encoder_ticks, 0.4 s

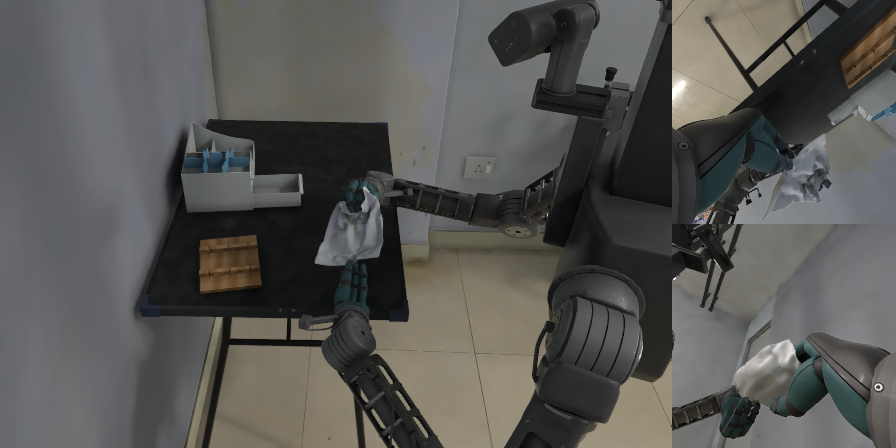R joints 20 28 -15 85 143 -76 -65, 493 -128 928, -21 96 -20, 31 26 92, 39, tips 15 20 125, 23 74 125, 6 74 125, -10 40 66. L joints 7 29 -23 118 85 -52 129, 468 10 903, 24 -88 40, -11 39 92, 0, tips 16 -43 125, 22 -54 127, 4 -44 123, -12 -47 122. Torso joints 235. Base. Camera 175 897 1737, 27 -74 -61, -94 -35 2
2273,2362,1875,3013,3674,1188,1307,39,15,20,125,23,74,125,6,74,125,-10,40,66,2132,2381,1785,3389,3016,1461,3517,0,16,-43,125,22,-54,127,4,-44,123,-12,-47,122,235,0,0,2048

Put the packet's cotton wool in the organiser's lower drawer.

2280,2367,1863,3016,3682,1200,1306,21,15,31,125,23,65,125,6,65,125,-10,40,65,2132,2380,1785,3389,3016,1461,3517,0,22,-88,96,18,-24,111,5,-35,117,-12,-47,122,235,0,0,2048
